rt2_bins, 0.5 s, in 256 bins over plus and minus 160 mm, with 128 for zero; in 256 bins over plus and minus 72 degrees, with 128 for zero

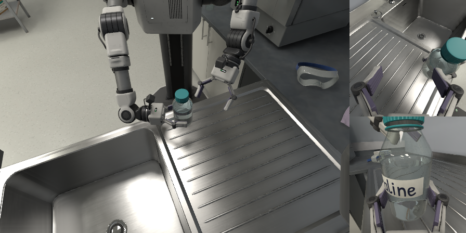R 639 140 87, -3 100 0, 100 3 -1, 70. L 649 226 174, 68 -35 -65, -48 -88 -3, 96. Camera 1077 194 685, -58 -13 -81, -13 99 -6

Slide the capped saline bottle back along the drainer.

0 128 128 128 128 128 128 95 105 79 115 122 121 99 1
